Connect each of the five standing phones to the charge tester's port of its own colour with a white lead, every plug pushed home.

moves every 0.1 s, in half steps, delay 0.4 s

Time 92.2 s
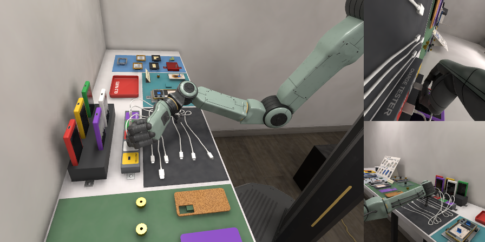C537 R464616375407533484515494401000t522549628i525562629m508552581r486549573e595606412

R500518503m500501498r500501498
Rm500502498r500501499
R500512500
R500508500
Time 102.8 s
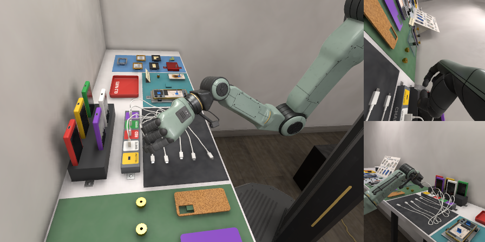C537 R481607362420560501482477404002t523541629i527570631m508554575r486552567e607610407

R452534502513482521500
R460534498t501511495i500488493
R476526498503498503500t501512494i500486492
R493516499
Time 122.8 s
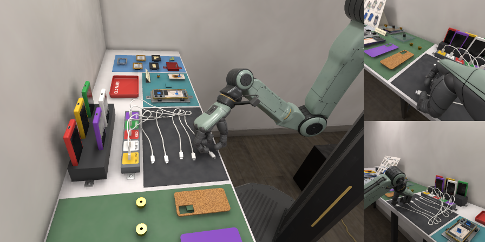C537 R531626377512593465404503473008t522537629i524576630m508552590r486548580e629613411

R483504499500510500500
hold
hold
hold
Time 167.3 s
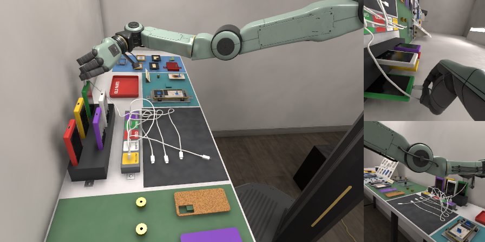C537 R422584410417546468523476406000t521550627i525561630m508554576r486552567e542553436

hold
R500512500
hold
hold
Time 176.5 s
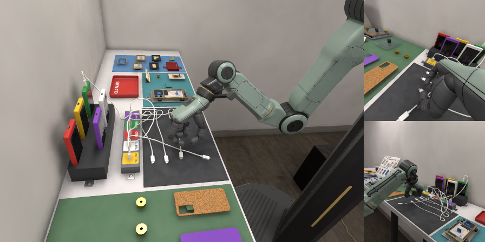C537 R515620376513594467406501466007t522537628i524576630m508553590r487549579e609610411

R531510494504440501500
R526514493504446501500
R521518494503452500500
R515520497503468500500
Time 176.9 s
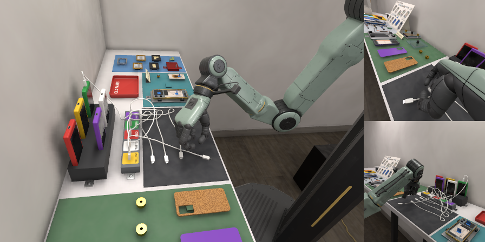C537 R523620375522595480432500427007t522537628i524576630m508553590r487549579e601608411

R511520499502484501500
R507514498500494500500
hold
R500500500500500500500
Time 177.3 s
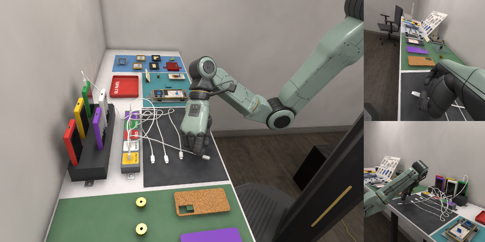C537 R528624374527596492465502406007t522537628i524576630m508553590r487549579e596607410

hold
hold
R500512500500498500500
R500524500
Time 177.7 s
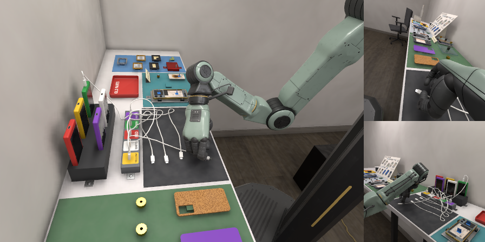C537 R530626374527596494469503405007t522537628i524576630m508553590r487549579e597607410

R500528500500498500500
R500526500
R500518500
R500512500
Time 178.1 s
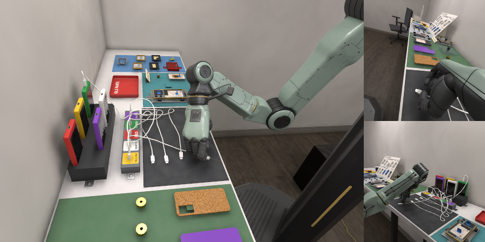C537 R529628374527596494470503405007t522537628i524576630m508553590r487549579e598607410

hold
hold
R500504500t500501500i500499500
Rt500505501i500496501
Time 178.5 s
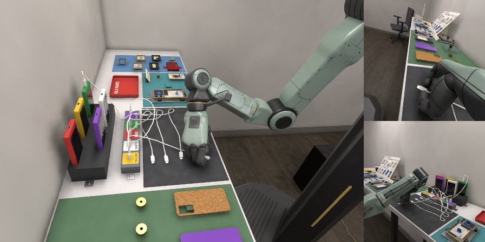C537 R529633374527596494471503404007t522537628i524576630m508553590r487549579e599607410

R500504500
Ri500496500
Rt500502500i501495500
Rt500502500i501495500
Rt499502500i500495500
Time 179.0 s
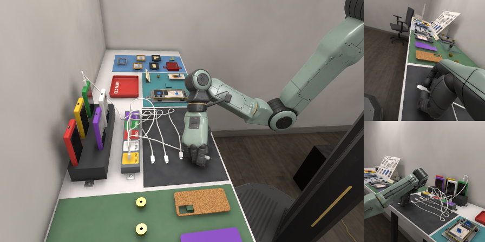C537 R529633373527596494471502404003t523541629i524574631m508553590r487549579e599607410

Rt500499499i500499499
R500504500t500502498i500498498m500500497r500500498
R500500500t501504497i501496497m500499496r500500496
R502494501t500504498
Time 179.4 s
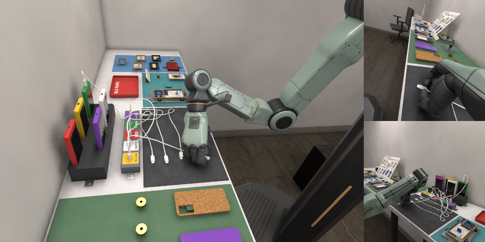C537 R529633373527596494471502404000t523542629i525570631m508553590r487549579e599607410

R502488501t500505499i501495499m500500496r500500496
R500480500t500503499i500497499m500500496r500500497
R500478500t500501500i500498499m500500496r500500497
R500482500m500500496r500501497
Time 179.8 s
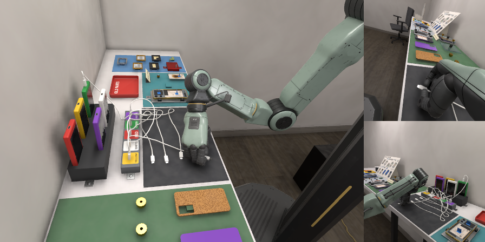C537 R529633374527596494471503404000t523542627i525569630m508552586r487549576e599607410

R500488500
Rt500502500m500501499r500501499
R500498500i500498500
hold
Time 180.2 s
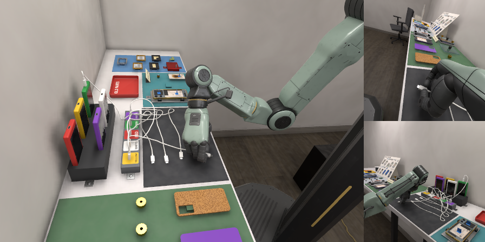C537 R529628374527596494471503404000t522542628i524569630m508552581r487549572e598607410

hold
R490494487500508497500t501504499i501497499
R479486469500520497500t501504498i501496498m500500499r500501499
R467482452498532499500m500500498
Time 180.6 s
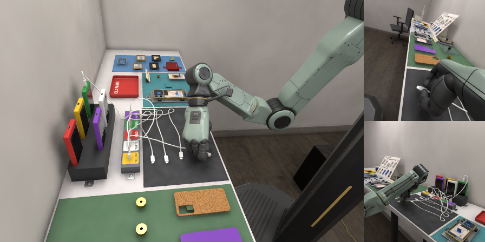C537 R529628374527596494471503404000t522542629i524569631m508553580r487550571e597607410

R460482441498544499500t500504498r500501498
R454486436498554496500t500505498i500495498m500501498
R452490435498558496500t501506497i501494497m500501498r500501498
R454496433497560497500t501507497i501493497
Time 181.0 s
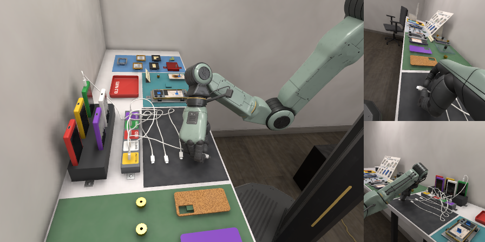C537 R525625367528596490457503410000t523542629i525569631m508553579r486551570e596606409

R456502433498560499500t501508496i501492496
R461510437498554499500t501509496m500500499r500500499
R468518445497546500500i502491495
R478524461499528502500
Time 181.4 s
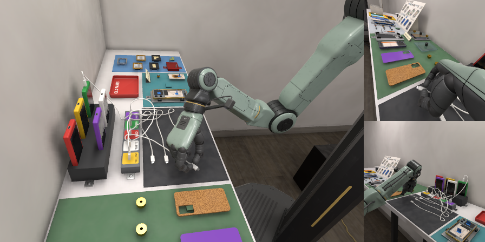C537 R515623352525594478424505435000t523542629i524569631m508554577r486552568e596606404

R489526475
R495516488
Rt501508496i501492496
R500500500t501505497i501495497
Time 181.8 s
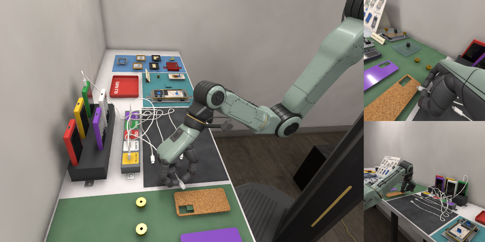C537 R507627340518594471407506463000t522542629i525568631m508554576r486552567e598606399

Rt501505498i501496498
hold
Ri500496498m500500501r500500501
R501500498
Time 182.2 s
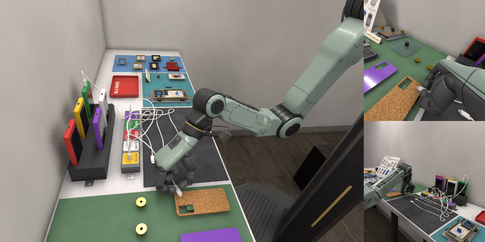C537 R506629339517594470407505463000t522542629i525568631m508554576r486552567e598606399

R504500495
R504500493
R502502494
hold
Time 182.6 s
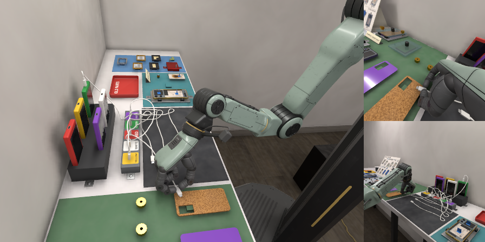C537 R506629339517594470407505463000t522542629i524568631m508554577r486552568e598606399

hold
hold
Rt500502499i500498499
Rt499500500i500499500
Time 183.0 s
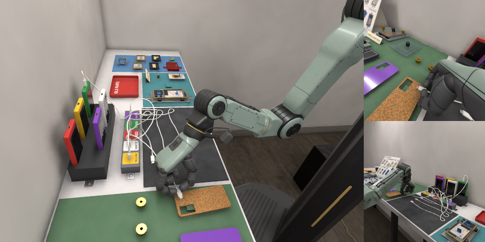C537 R507629338517594470407505463000t522542629i524568631m508554577r486552568e599606399

Rt500499500i500501500
hold
Rt501498500i500502500
Rt500496500i499505500m500499506r500498505
Rt500495500i499507500m500500507r500497508
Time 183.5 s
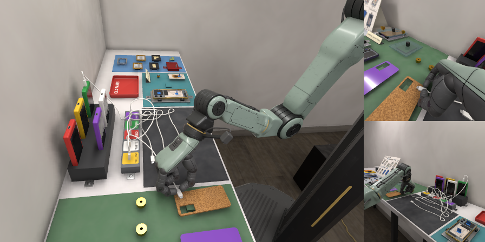C537 R507629338517594470407505463000t522542629i524568631m508554577r486552568e599606399

Ri499505499m500500507r500497508
Rm500500506r500499506
Rm500499505
Rm500499504r500500502
